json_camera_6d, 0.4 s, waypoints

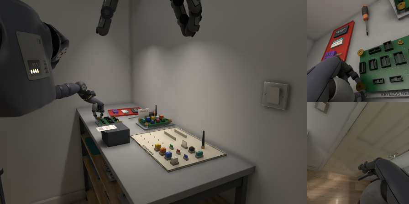R -10 -104 288, 0 98 22, 100 -2 6, 96, tips 15 -12 123, 21 106 124, 4 106 125, -13 107 122, -28 104 102. L -344 93 1313, 0 98 21, -65 16 -75, 7, tips 16 -31 124, 15 -62 125, 7 -44 63, -10 -42 57, -22 -41 51. Base. Camera 414, 0 -98 -21
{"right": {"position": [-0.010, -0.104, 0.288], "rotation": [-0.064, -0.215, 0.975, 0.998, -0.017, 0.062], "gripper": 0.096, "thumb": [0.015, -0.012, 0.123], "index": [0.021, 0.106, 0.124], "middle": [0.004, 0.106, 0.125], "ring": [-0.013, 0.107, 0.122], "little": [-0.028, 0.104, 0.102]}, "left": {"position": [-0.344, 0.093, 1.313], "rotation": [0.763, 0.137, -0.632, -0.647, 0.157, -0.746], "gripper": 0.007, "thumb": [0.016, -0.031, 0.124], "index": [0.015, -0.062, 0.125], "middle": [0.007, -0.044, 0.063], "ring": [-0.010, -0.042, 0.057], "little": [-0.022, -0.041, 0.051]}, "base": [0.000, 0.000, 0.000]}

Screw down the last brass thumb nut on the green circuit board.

{"right": {"position": [-0.009, -0.104, 0.288], "rotation": [-0.064, -0.215, 0.975, 0.998, -0.017, 0.062], "gripper": 0.096, "thumb": [0.015, -0.012, 0.123], "index": [0.021, 0.106, 0.124], "middle": [0.004, 0.106, 0.125], "ring": [-0.013, 0.107, 0.122], "little": [-0.028, 0.104, 0.102]}, "left": {"position": [-0.344, 0.093, 1.313], "rotation": [0.070, 0.209, -0.975, -0.998, 0.016, -0.068], "gripper": 0.000, "thumb": [0.016, -0.042, 0.120], "index": [0.018, -0.050, 0.122], "middle": [0.007, -0.044, 0.063], "ring": [-0.010, -0.042, 0.056], "little": [-0.022, -0.041, 0.051]}, "base": [0.000, 0.000, 0.000]}
